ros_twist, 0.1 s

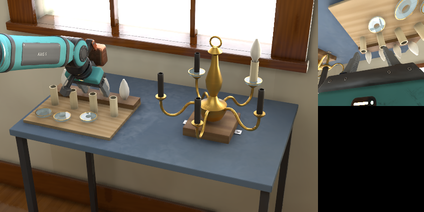R 651 -33 123, 55 -4 -83, 7 100 -1, 68. Base. Camera -699 -711 912, 82 28 -49, 32 -95 -1

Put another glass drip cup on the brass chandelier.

twist: {linear: {x: -0.057, y: 0.059, z: -0.089}, angular: {x: 0.02, y: -0.01, z: 0.13}}
gripper: {position: 0.068}
cmd_vel: {linear: {x: 0.000, y: 0.000}, angular: {z: 0.00}}
